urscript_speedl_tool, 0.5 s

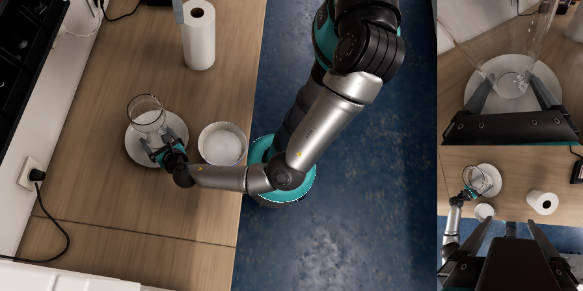R -70 570 590, 0 100 0, 15 0 99, 80. L -184 962 447, -48 48 73, 84 0 55, 75. Camera 991, 1 92 39, 100 -1 0

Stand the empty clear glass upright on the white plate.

speedl(in_tool([0.000, 0.000, 0.000, 0.00, 0.00, 0.00]), a=5) # right
rq_move(0) # right
speedl(in_tool([-0.002, 0.000, 0.001, -0.01, 0.00, 0.01]), a=5) # left
rq_move(0) # left
